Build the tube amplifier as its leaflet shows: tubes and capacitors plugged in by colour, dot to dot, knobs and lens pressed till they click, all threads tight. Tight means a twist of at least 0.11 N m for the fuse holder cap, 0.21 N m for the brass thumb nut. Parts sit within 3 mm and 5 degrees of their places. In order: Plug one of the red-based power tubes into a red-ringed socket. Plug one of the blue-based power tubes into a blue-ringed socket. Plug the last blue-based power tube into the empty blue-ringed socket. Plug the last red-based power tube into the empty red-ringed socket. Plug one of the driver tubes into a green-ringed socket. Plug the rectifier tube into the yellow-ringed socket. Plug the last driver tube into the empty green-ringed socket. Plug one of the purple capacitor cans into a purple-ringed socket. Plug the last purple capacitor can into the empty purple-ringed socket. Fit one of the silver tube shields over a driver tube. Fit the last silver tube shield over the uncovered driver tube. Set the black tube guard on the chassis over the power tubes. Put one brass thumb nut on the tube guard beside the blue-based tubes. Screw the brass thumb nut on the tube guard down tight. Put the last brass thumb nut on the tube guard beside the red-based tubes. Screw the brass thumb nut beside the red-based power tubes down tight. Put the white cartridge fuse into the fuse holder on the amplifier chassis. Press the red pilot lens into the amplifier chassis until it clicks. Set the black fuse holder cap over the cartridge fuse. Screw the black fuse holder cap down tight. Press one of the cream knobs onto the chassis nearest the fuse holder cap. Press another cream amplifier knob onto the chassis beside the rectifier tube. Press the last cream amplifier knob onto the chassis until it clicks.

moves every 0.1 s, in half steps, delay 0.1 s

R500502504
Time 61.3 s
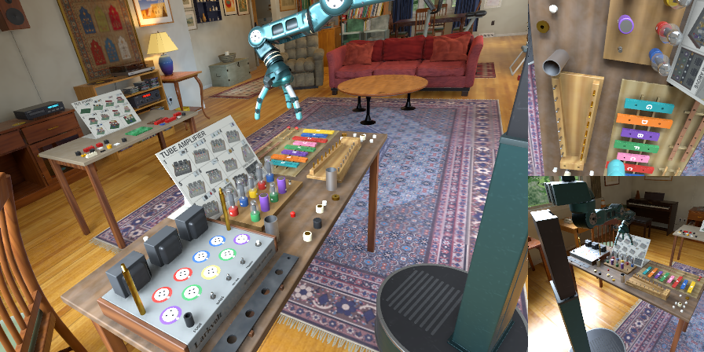C527 R505575514499600500438499579148t500416653i573542653m427542653e556499516

hold
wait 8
R509510505498502496500
R507512511499506497500
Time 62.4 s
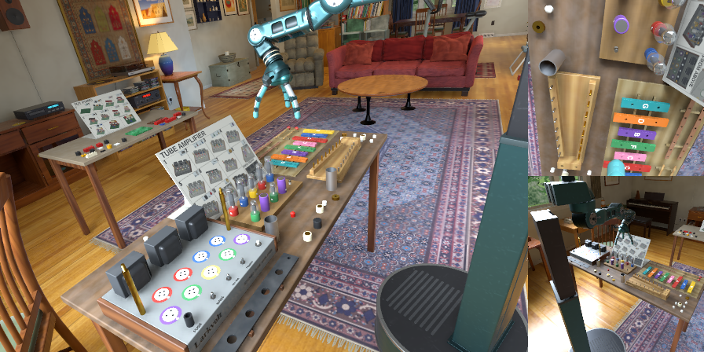C527 R504575514498600501438498579148t500416653i573542653m427542653e556497516

R505516526501514498500
R502520543501524498500
R498522562503534499500
R485518580506542506500e505548487
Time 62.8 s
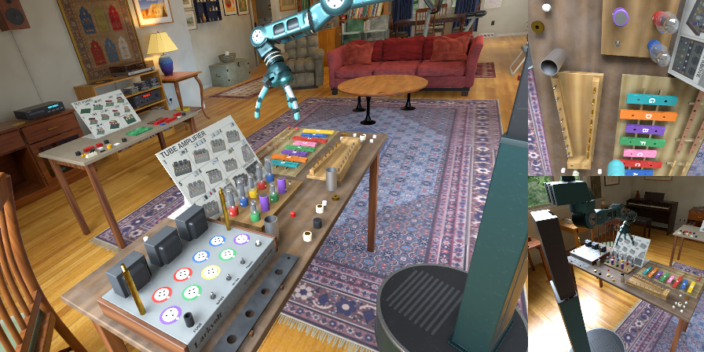C527 R506577518499600501447499585148t500416653i573542653m427542653e558501519

R493520586506548506500e507546492
R502518590504552505500e512554496
R507518590501554503500e511538497
R514518585497552501500
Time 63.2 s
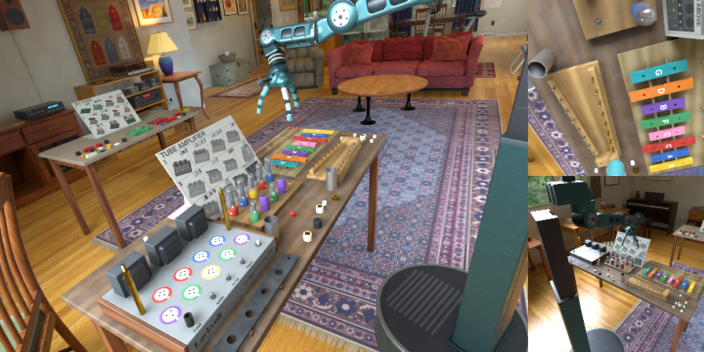C527 R506580534497600506480494598148t500416653i573542653m427542653e565513527

R519516581497550498500
R522514572497546498500
R522512560496540500500
R523512547496532500500
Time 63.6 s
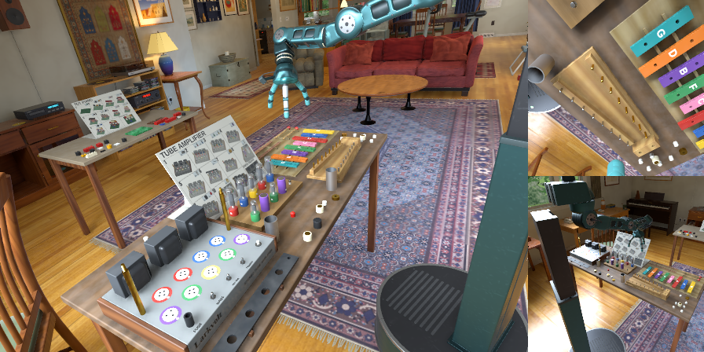C527 R513581549499600504518496598148t500416653i573542653m427542653e572519534

R518508536496524500500
R509508528497516501500
R499508521498508499500
hold
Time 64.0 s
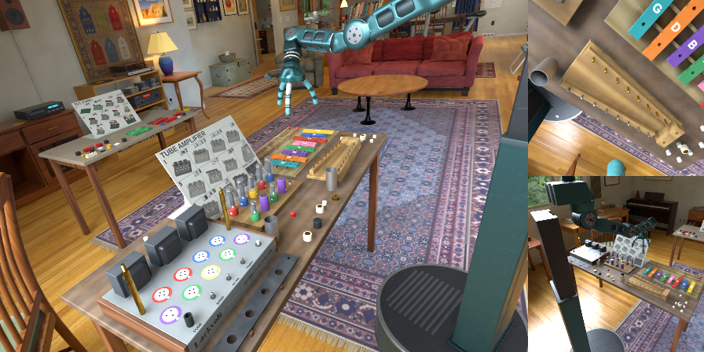C527 R519582554499600501537500593148t500416653i573542653m427542653e579527537

hold
hold
hold
R489508514
R488510516
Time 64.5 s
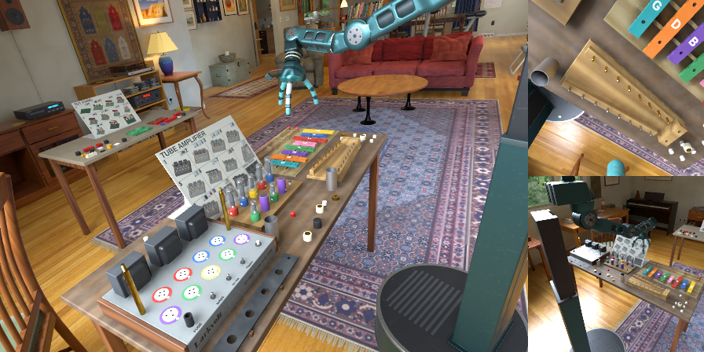C527 R520582555500600500538500593148t500416653i573542653m427542653e579527537

R488510516
hold
hold
R490496513502502501500t500503500i497498500m503498500
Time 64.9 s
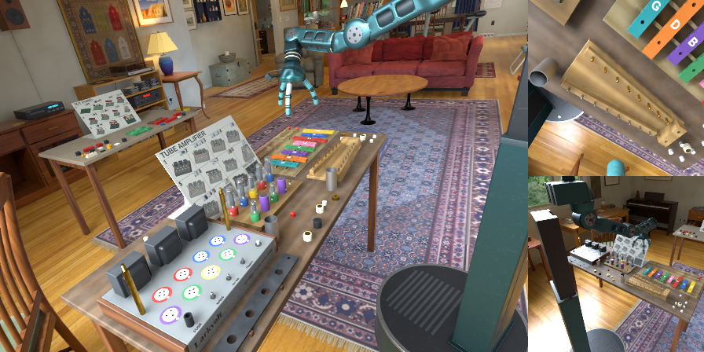C527 R520582555500600500538500593148t500416653i573542653m427542653e579526537

R490486513501502503500t500509500i492496500m507496500
R491490511500500500500t500512500i490494500m510494500
R493496512498498496500t500510500i491495500m510495500
Rt500508500i491495500m509495500
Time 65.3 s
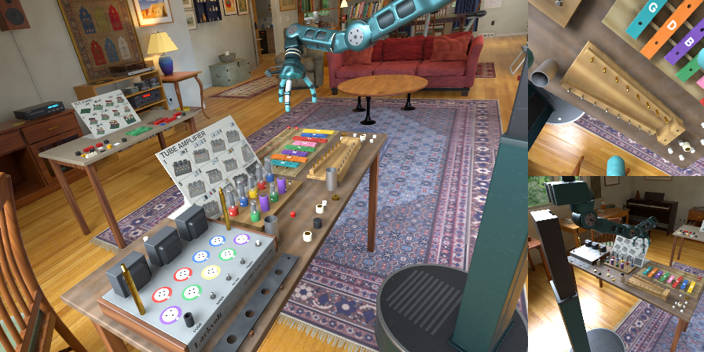C527 R520579555498600501538500592135t500424653i566538653m434538653e580528537

R489506514499498497500t500505500i491495500m509495500
Rt500505500i491495500m509495500
R488506512t500506500i491495500m509495500
Rt500507500i491495500m509495500
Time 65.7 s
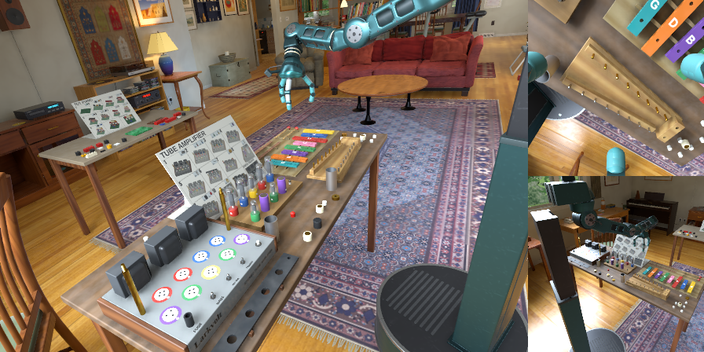C527 R520579555500600500537500593113t500433653i555532653m445532653e579526538

Rt500508500i490494500m510494500
Rt500508500i490494500m510494500 B500500501
Rt500508500i490494500m510494500 B500500506
Rt500508500i490494500m510494500 B500500513
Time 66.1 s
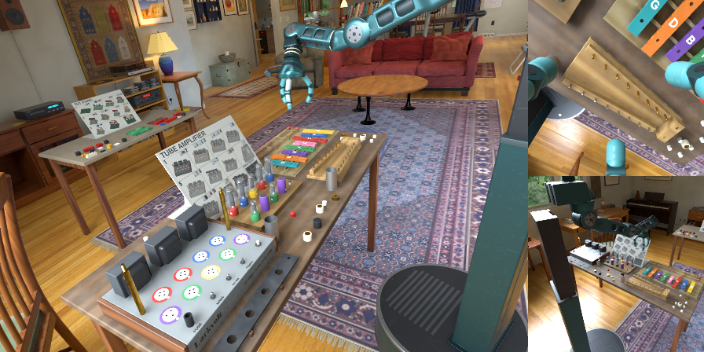C527 R520579555500600500537500593090t500442653i544525653m456525653e579526537

Rt500508500i489494500m511494500 B500500521
Rt500510500i489494500m511494500 B500500528
R488506509t500512500i495497500m505497500 B500500535
Rt500512500i495497500m505497500 B500500542
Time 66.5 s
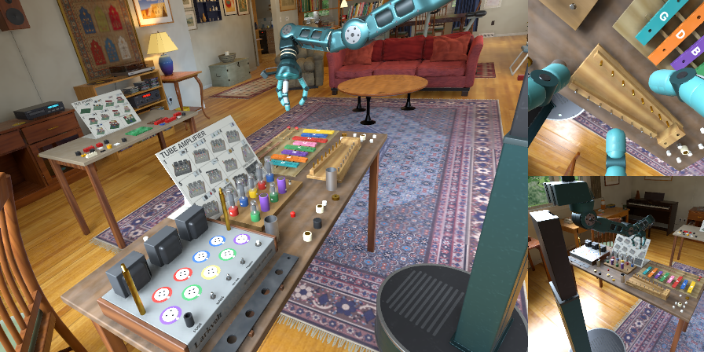C527 R515579548500600500532500595065t500452653i532518653m468518653e575526533

Rt500513500 B500500548
Rt500506498i489494497m511494497 B500500553
Rt500502500i499499500m501499500 B500500559
R490506501t500502500 B501500567
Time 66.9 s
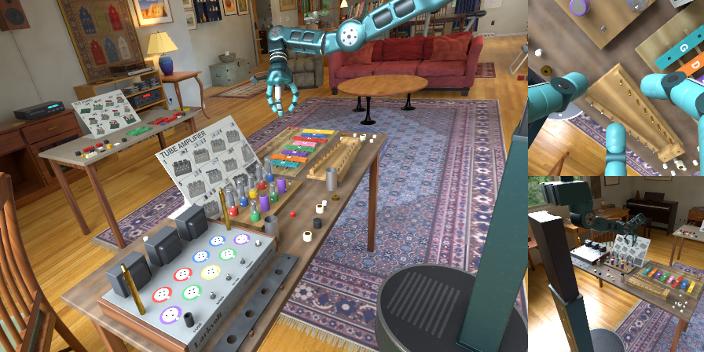C527 R505579530500600500519500598046t500467653i526515653m474515653e567526522

R496502479i504502501m496502501 B501500571
R498494457503498499500 B500500574
R499494448t500501500 B499500577
B499500579
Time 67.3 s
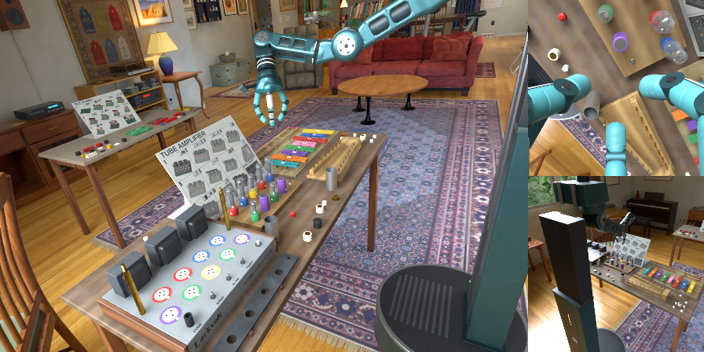C527 R496579502500600498498502600045t500468653i527515653m473515653e558530499

R498502499 B500500582
B500500583
B500500584
B500500584
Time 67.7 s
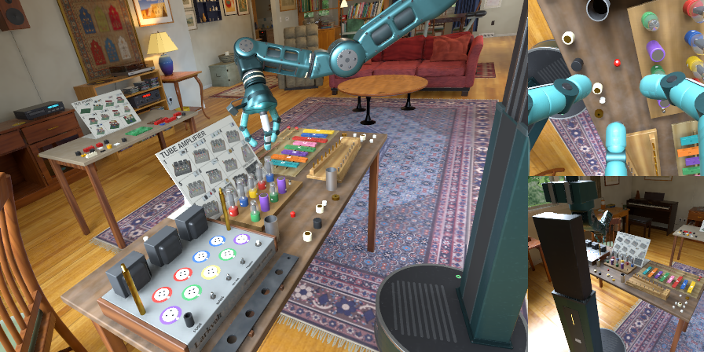C527 R489582456503600501473499596046t500469653i527515653m473515653e556534477

B500500585
R529438522 B499500584
R492434509496498523500 B499500582
R461436495492500525500 B500500580
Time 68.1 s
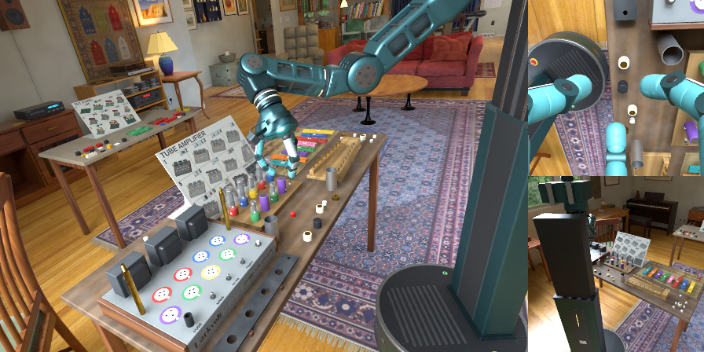C527 R504585421508600501453503588046t500469653i527516653m473515653e560539457

R448438485491500527500 B501500577
R462450482491500523500 B501500574
B500500570
R492458493490502517500 B500501566
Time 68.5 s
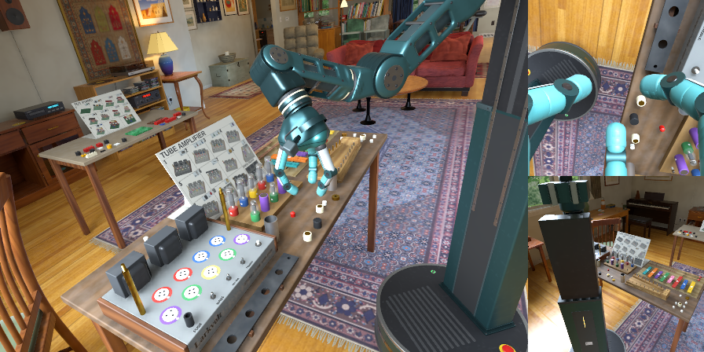C527 R514581388503600500434502575046t500469653i527516653m473515653e564538436

R487448502 B499500564
R482442503483502520500 B498499558
R476440497 B498499551
R475444487483502520500 B500499544
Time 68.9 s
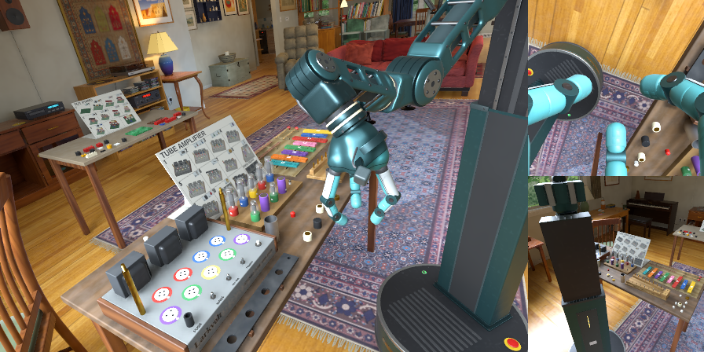C527 R533582364503600500422502562046t500469653i527516653m473515653e572539422

B501499536
R480454479 B501499529
B501499522
R485458491 B501499515
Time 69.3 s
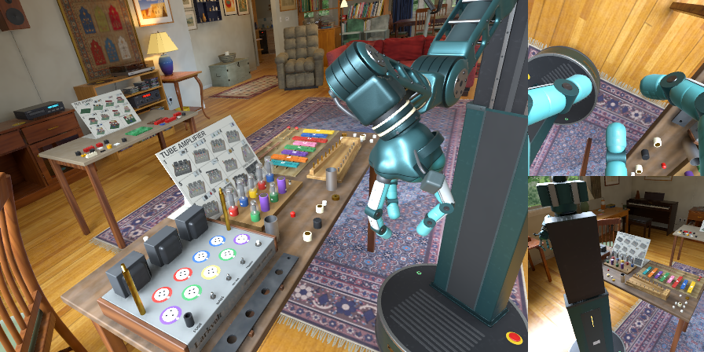C527 R545580351501600499415501553046t500469653i527516653m473515653e578539413

B500499508
R482448494482502515500
hold
R483450485
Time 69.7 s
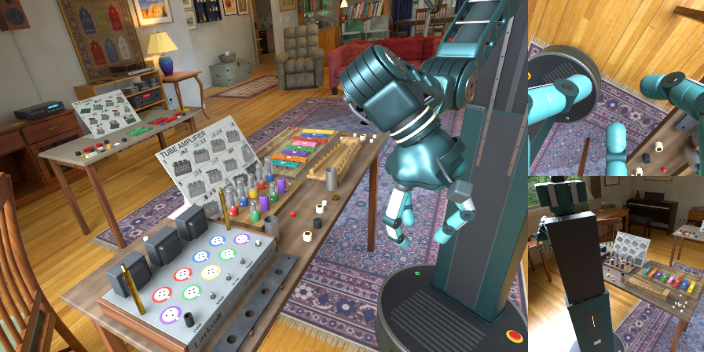C527 R549581348502600499414502551046t500469653i527516653m473515653e580539412

hold
hold
hold
R484450488
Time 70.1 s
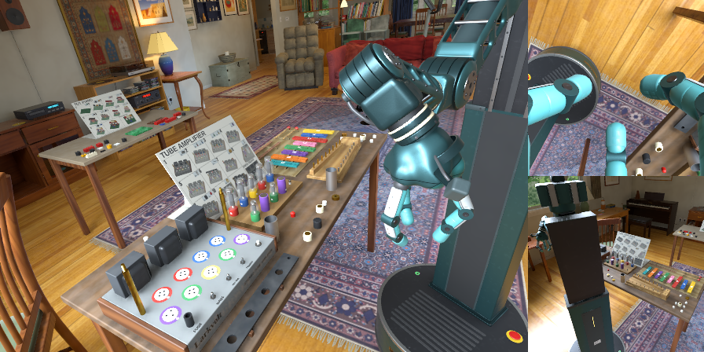C527 R548581348502600499414502551046t500469653i527516653m473515653e580539412

hold
hold
hold
R485454486 B502500500
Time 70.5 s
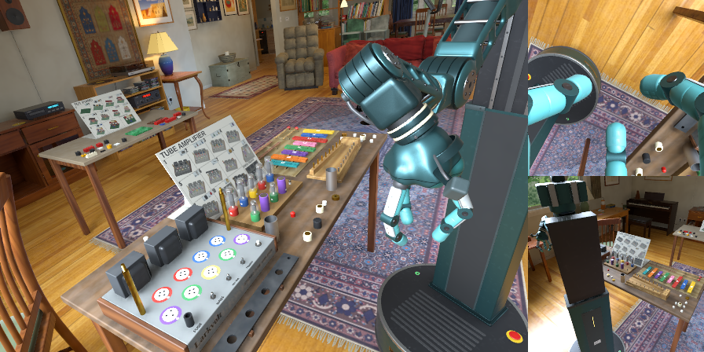C527 R548581348502600499414502551046t500469653i527516653m473515653e579539412

B508500500
B516500500
B524500502
B532500504
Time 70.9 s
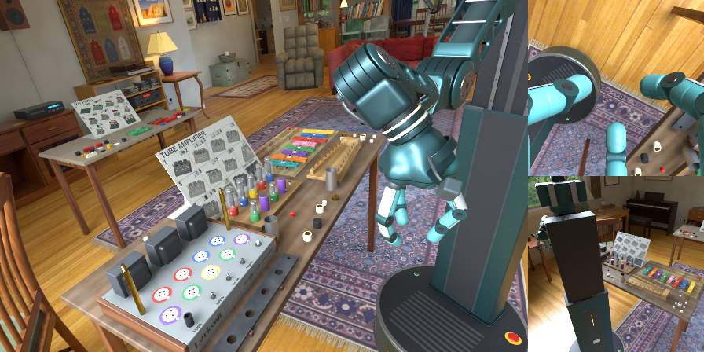C527 R545580348501600499415502552046t500469653i527516653m473515653e576539411

B540501505
B547501505
R492458479 B552501505
R507466472491500511500 B558501502
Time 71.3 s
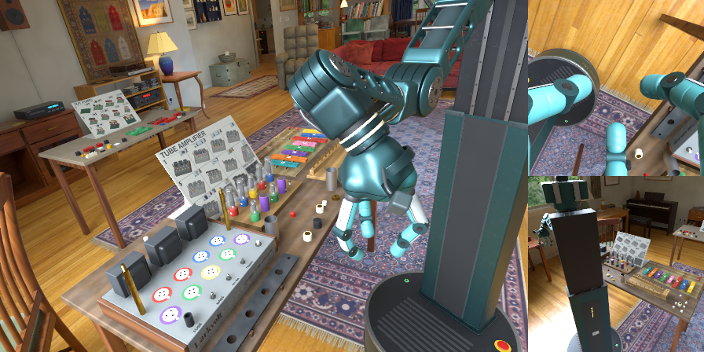C527 R527580341501600497415502552046t500469653i527516653m473515653e563539401

R522480464496500507500 B563501501
R521492468499500506500 B567501500
R508496486498500503500 B569501499
R493490508496500502500 B571501498
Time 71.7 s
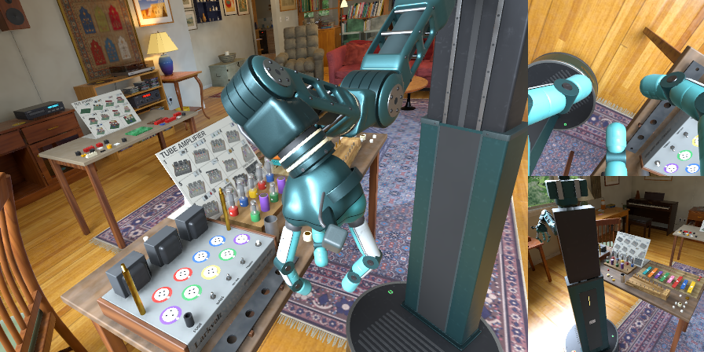C527 R507578323499600496415501552046t500469653i527516653m473515653e542537384

R487484518 B572501497
R490478513492500505500 B571501496
R498478499 B568500495
R506482490494500506500 B565500495
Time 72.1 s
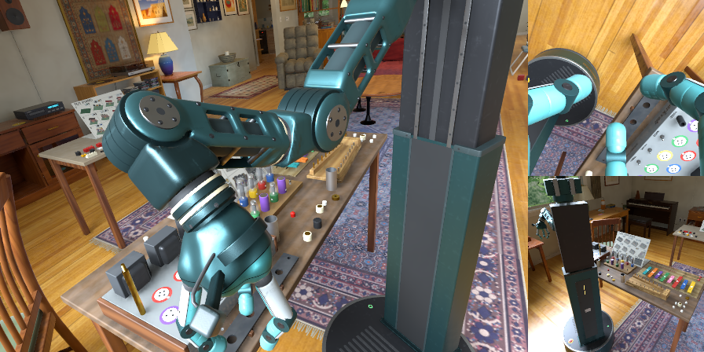C527 R479580310501600498415502552046t500469653i527516653m473515653e515537368

B563501498
R503480495 B559501499
B552500497
R497496510501502498500 B545500496
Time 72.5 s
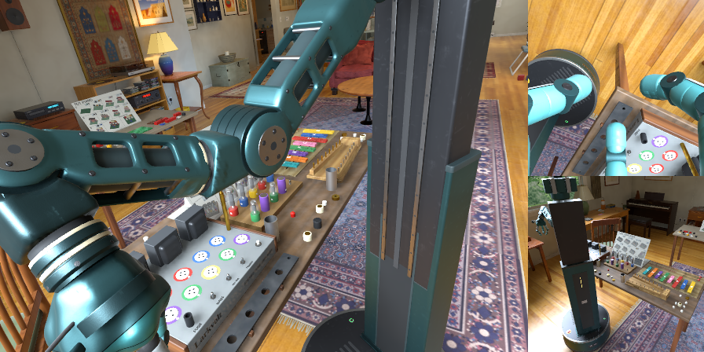C527 R457579294499600496415501552046t500469653i527516653m473515653e491537354

R497526510508500491500 B540500498
R489534498 B533500499
R489522491 B525500499
R502502497 B516500499
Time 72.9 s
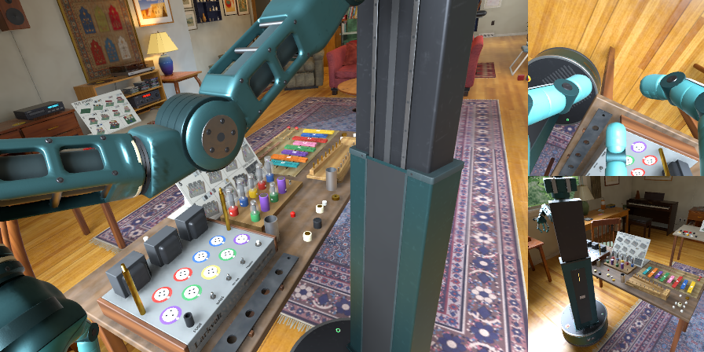C527 R441580288501600498415502553046t500469653i527516653m473515653e473532344

B507500500
B501500498
B499500493
B499500485
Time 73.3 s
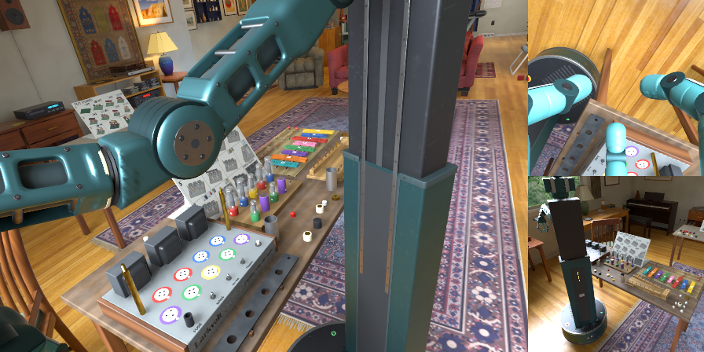C527 R437580286501600498416502554046t500469653i527516653m473515653e468531341

B500500478
R492504498 B500500471
R498498503500502500500 B500500465
B500500459
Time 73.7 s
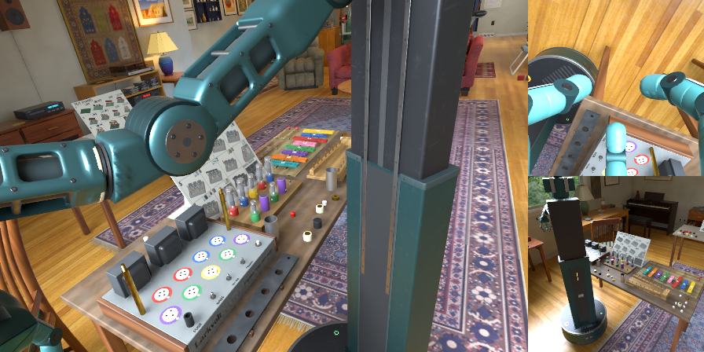C527 R429581292501600499419502559046t500469653i527516653m473515653e465531346

B500500453
B500500447
B500500442
R497502501 B500500437
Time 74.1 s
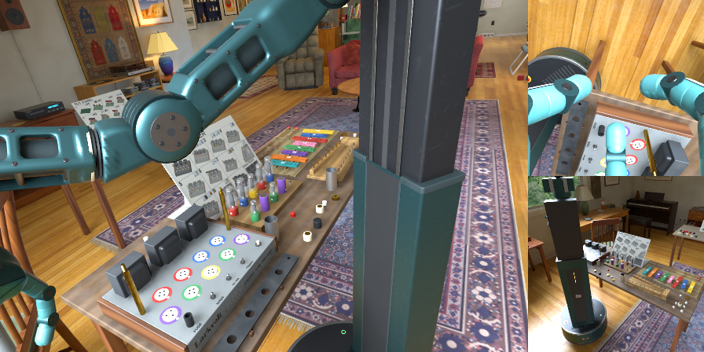C527 R416580309501600498429502570046t500469653i527516653m473515653e458531357

B500500433
B500500429
B500500425
R500500500 B500500422
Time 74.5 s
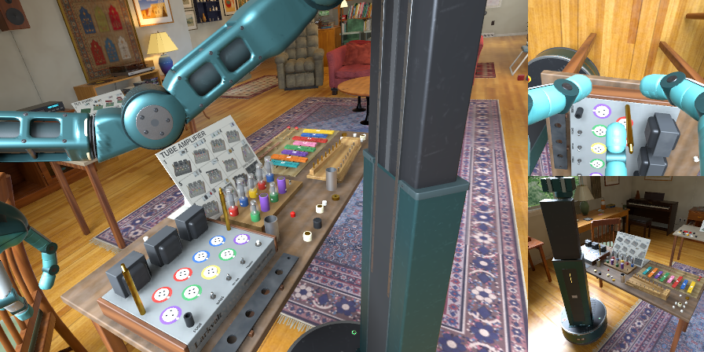C527 R399581336501600498444502583046t500469653i527516653m473515653e450531374

B500500420
B500500418
B500500416
B500500414
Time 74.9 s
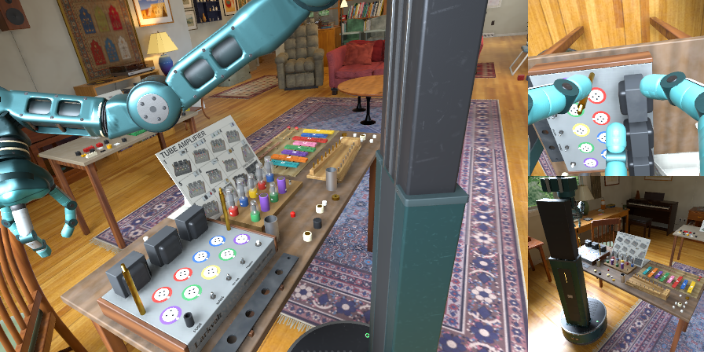C527 R387581371500600498465502594046t500469653i527516653m473515653e446531397

R501498503 B500500414
B500500414
B500500416
B500500417
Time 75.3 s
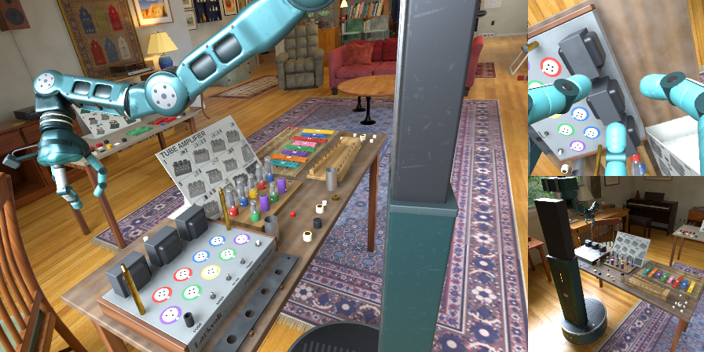C527 R384581412500600498490502600046t500469653i527516653m473515653e447531421

B500500418
R501500498 B500500421
B500500424
B500500428
